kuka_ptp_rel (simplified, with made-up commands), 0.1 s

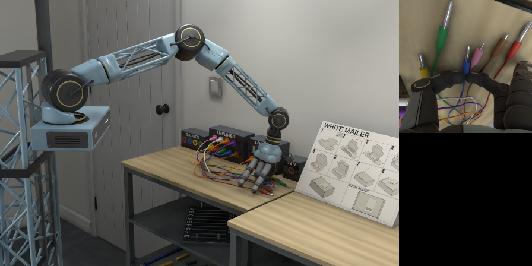R joints -31 68 -29 74 36 59 118, 787 202 6, -20 0 -98, -57 -81 11, 0, tips 0 -12 157, 30 116 165, 0 9 159, -30 121 161. Torso joints 656. Base. Camera 548 -1797 757, -1 97 -26, 100 1 1

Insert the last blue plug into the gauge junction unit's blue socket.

PTP_REL {A1 1.12, A2 0.78, A3 0.52, A4 -2.29, A5 -0.35, A6 3.51, A7 0.03}
GRIP(0.4)
